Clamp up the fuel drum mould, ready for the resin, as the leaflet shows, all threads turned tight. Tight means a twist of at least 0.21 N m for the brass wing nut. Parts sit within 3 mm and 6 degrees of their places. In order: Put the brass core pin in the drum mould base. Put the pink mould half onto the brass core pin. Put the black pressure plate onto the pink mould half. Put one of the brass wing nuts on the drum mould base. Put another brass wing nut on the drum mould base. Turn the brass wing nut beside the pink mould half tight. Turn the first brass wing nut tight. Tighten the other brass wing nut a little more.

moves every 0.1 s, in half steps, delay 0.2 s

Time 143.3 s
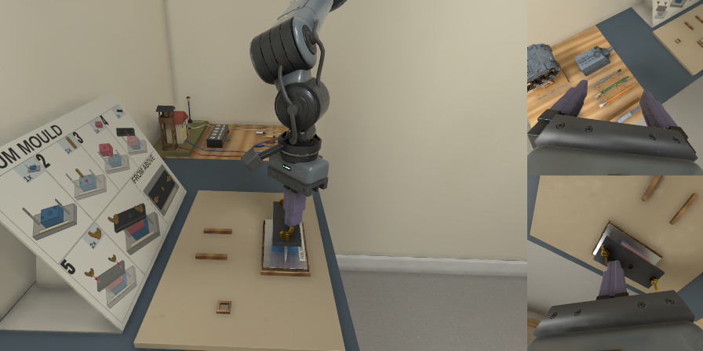C527 R516583371500600500434500575000e531484437 L509547231443574536566514574094e621506202

R499482493
R499486487
R499494484
R498500486
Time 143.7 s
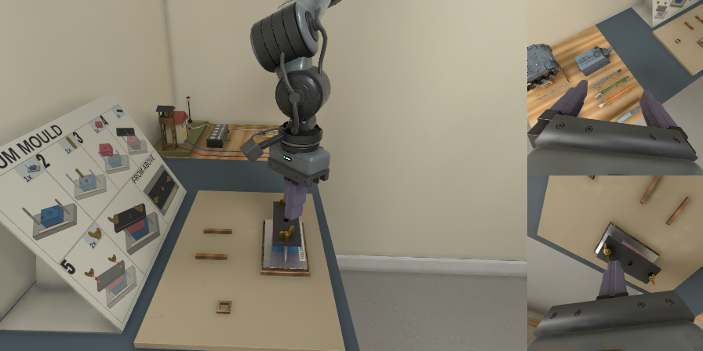C527 R516579370500600500434500575000e530483436 L509547231443574536566514574094e621506202

R499506487
R499508490
R500506494
hold
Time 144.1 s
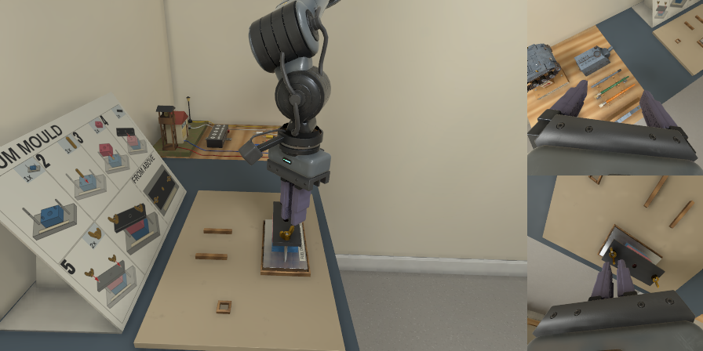C527 R516580367500600500434500575013e528484433 L509547231443574536566514574094e621506202

hold
R490508492
R481516485499506499500
R486520488499524499500
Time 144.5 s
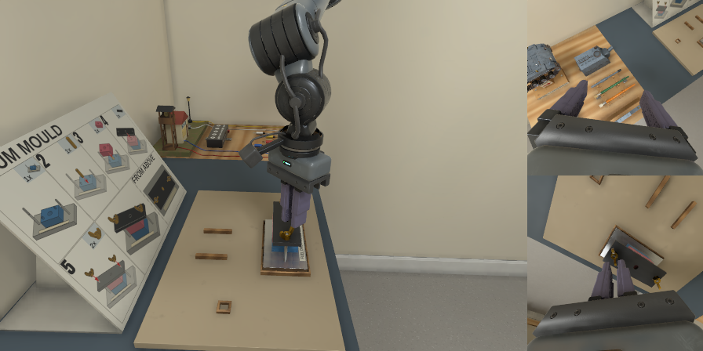C527 R515581366500600500434500575013e528484432 L509547231443574537566514574094e621506202

R496518496500546500500
R500512500500576500500
R500504500500602500500
R500500500500614500500e508512503
